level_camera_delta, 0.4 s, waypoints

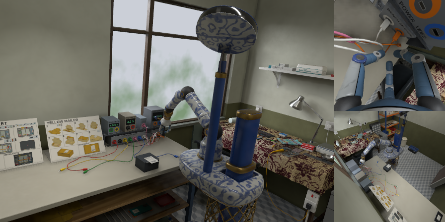R 34 724 2021, -12 92 38, 68 -20 70, 24, tips 0 -20 147, 17 10 146, -17 10 146. Base. Camera 818, 2 26 97, 100 -9 0

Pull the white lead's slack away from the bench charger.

R510497509500500500499t500501500i500501500m500500500
